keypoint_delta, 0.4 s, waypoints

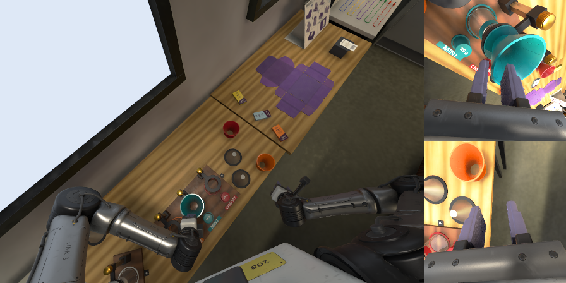R 303 741 66, 22 85 48, 88 5 -48, 34. L -81 729 -56, -3 91 41, -7 -41 91, 21. Base. Head -20 69. Camera 962, 0 93 36, 100 0 0

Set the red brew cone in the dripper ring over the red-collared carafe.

R464521585494500499478516481 L501466497498501499498500499 B500500500 E501500
